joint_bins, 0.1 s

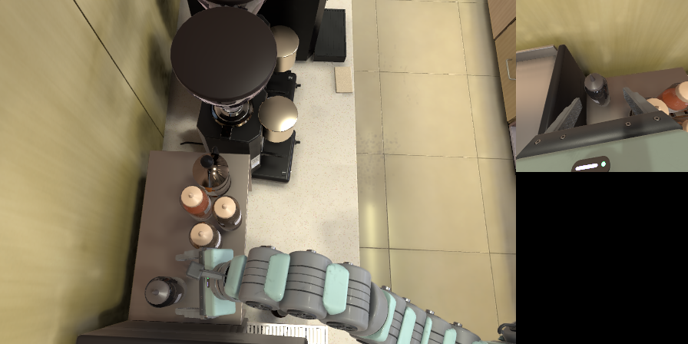R joints -26 32 24 11 13 -34 159, 896 -63 599, 64 6 -76, 9 -100 0, 92. Torso joints 547. Base. Camera 746 -72 1398, 1 -28 -96, -100 -3 0

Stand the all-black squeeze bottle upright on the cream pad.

128 128 127 128 126 128 129 214 128 128 128 128
